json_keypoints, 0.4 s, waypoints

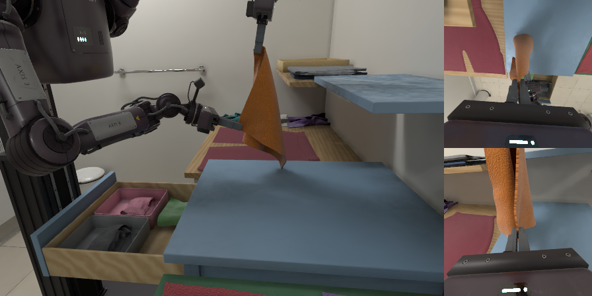R 505 83 306, 90 26 -35, 28 -96 0, 3. L 565 108 519, -15 6 -99, -5 -100 -5, 3. Base. Camera 574 -691 510, -14 93 -33, 99 14 -4
{"right": {"points": [397.0, 51.7, 347.4, 501.8, 94.3, 305.8, 508.2, 72.4, 305.9]}, "left": {"points": [583.0, 101.3, 637.7, 564.1, 97.1, 518.7, 565.2, 119.8, 519.9]}, "base": [0.0, 0.0, 0.000]}

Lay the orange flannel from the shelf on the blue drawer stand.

{"right": {"points": [404.0, -0.9, 361.3, 496.0, 63.5, 317.7, 506.2, 45.6, 317.6]}, "left": {"points": [574.3, 86.1, 644.2, 559.7, 90.1, 524.6, 564.6, 112.2, 526.9]}}
